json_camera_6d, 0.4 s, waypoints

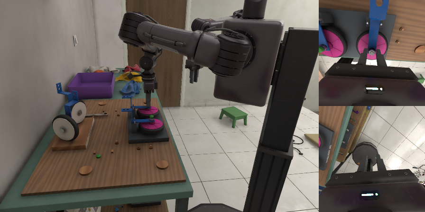R 190 -142 1202, -2 92 40, 71 -27 65, 26. L -56 -16 1094, -2 92 40, -13 -40 91, 26. Base. Camera 531, 2 -92 -40
{"right": {"position": [0.190, -0.142, 1.202], "rotation": [-0.702, -0.298, 0.647, 0.712, -0.268, 0.649], "gripper": 0.026}, "left": {"position": [-0.056, -0.016, 1.094], "rotation": [-0.991, 0.034, -0.129, -0.132, -0.398, 0.908], "gripper": 0.026}, "base": [0.000, 0.000, 0.000]}

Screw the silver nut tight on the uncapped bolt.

{"right": {"position": [0.190, -0.141, 1.202], "rotation": [-0.702, -0.297, 0.647, 0.712, -0.268, 0.649], "gripper": 0.026}, "left": {"position": [-0.056, -0.015, 1.094], "rotation": [-0.549, 0.322, -0.772, -0.836, -0.235, 0.496], "gripper": 0.026}, "base": [0.000, 0.000, 0.000]}
